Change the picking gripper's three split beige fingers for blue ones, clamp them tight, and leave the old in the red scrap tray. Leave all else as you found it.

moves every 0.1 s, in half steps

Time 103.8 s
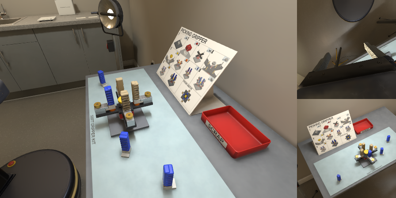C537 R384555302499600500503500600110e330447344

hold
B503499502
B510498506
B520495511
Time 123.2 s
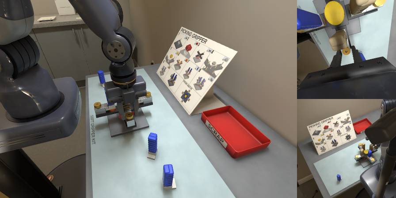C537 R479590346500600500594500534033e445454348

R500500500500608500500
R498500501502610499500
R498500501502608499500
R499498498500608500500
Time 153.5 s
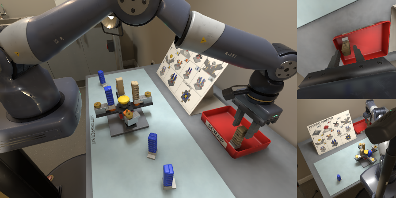C537 R569598335500600500476500597047e491507343

R497450499501556502500
R487470495501582502500
R473486487500600500500
R450494473500608500500
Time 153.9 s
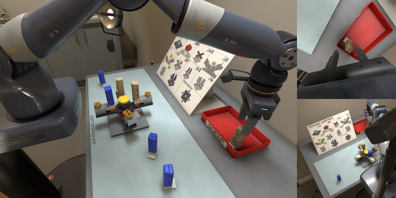C537 R565592333500600500540500592054e489501343

R426496462500610500500
R415496457500610500500
R415496457501610502500
R418496458503608501500
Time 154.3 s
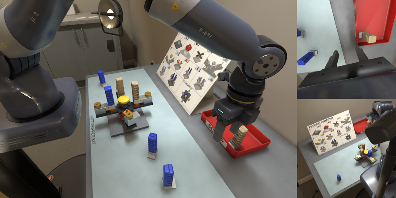C537 R547592324500600500594500533054e480486338

R415496457500608500500
R414496456500610500500
R414498456501610502500
R414498456501610502500
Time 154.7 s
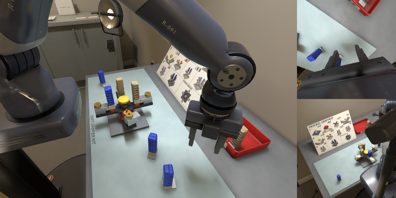C537 R531592316500600501592500462054e471476333

R415496457501610502500
R415496457500610500500
R420498460500604500500
R434498467501586502500
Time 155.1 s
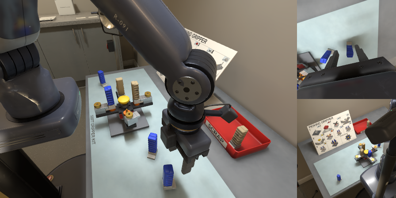C537 R511591306501600501527501404054e462468328

R451498475499564503500
R475498487498534501500
hold
hold
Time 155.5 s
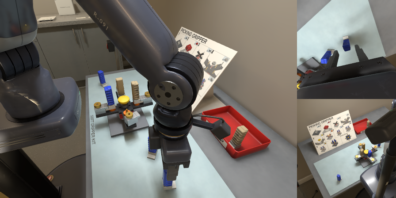C537 R507591304500600500506500400054e459466326

hold
R498500501
R498504501
R499532498500498500500
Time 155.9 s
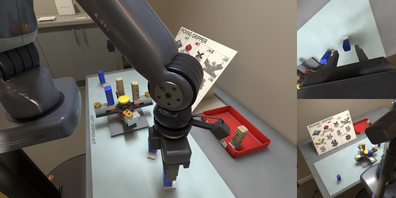C537 R507592304500600500506500400054e459467326

R499562498500496500500
R499582498
R497586499500500500490
R498570501
